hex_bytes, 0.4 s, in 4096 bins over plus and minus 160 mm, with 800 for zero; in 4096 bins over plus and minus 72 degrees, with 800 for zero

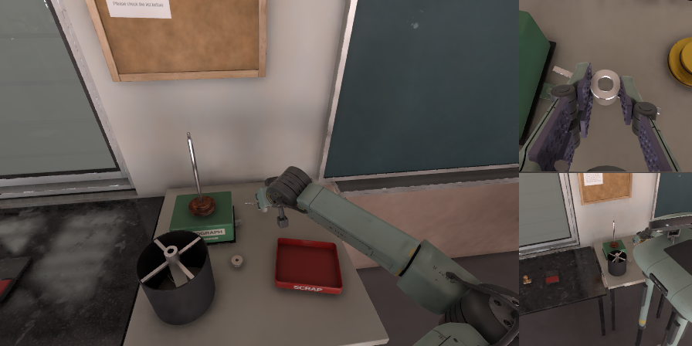R 17 518 563, -21 74 64, 95 0 31, 25. Base. Camera 613, 0 59 81, 100 0 0

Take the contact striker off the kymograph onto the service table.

6628739627FA805810E05800800800
